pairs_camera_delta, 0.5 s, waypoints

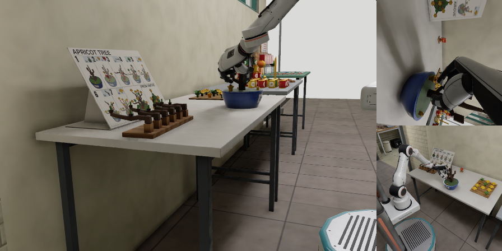R 218 -201 1417, 39 43 82, -90 -3 44, 26, tips 21 33 177, 22 99 178, 9 62 105, -14 57 94, -31 55 85. Base. Camera 945, -2 -98 -19

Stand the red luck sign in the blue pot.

position x=+2 y=-20 z=-7 rotation rx=+0.0 ry=+1.3 rz=+0.0 grip=+1 thumb thumb_x=+0 thumb_y=+0 thumb_z=+0 index index_x=-1 index_y=-1 index_z=+0 middle middle_x=+0 middle_y=+0 middle_z=+0 ring ring_x=+0 ring_y=+0 ring_z=-1 little little_x=+0 little_y=+0 little_z=+0 | base forward=+0 left=+0 turn_left=+0.0
